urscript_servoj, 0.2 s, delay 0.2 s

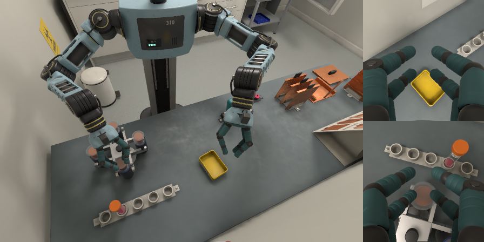R joints 48 51 -39 102 -119 69 -81, 609 -230 975, 59 28 -75, 44 -90 1, 19, tips 19 -18 131, 19 18 131, -19 17 131, -19 -18 131. L joints 80 39 -69 87 -116 61 -67, 670 126 1046, 65 -30 -69, -43 -90 0, 19, tips 19 18 131, 19 -18 131, -19 -18 131, -19 18 131. Torso joints 670. Base. Camera 861 -94 1541, -55 15 -82, 22 98 4
servoj([0.8428, 0.8966, -0.6837, 1.7782, -2.0787, 1.1960, -1.4121]) # right
rq_move(211) # right
set_thumb([0.019, -0.018, 0.131]) # right
set_index([0.019, 0.018, 0.131]) # right
set_middle([-0.019, 0.017, 0.131]) # right
set_ring([-0.019, -0.018, 0.131]) # right
servoj([1.4011, 0.6776, -1.2057, 1.5269, -2.0215, 1.0699, -1.1652]) # left
rq_move(211) # left
set_thumb([0.019, 0.018, 0.131]) # left
set_index([0.019, -0.018, 0.131]) # left
set_middle([-0.019, -0.018, 0.131]) # left
set_ring([-0.019, 0.018, 0.131]) # left
set_torso([0.670])
set_base([0.000, 0.000, 0.0000])

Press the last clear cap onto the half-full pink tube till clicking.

servoj([0.8151, 0.8787, -0.7038, 1.7363, -2.1003, 1.1455, -1.4333]) # right
rq_move(210) # right
set_middle([-0.019, 0.018, 0.131]) # right
set_ring([-0.019, -0.019, 0.131]) # right
servoj([1.4016, 0.6653, -1.2078, 1.5055, -2.0188, 1.0669, -1.1747]) # left
set_ring([-0.019, 0.017, 0.131]) # left
set_base([0.000, 0.000, 0.0002])
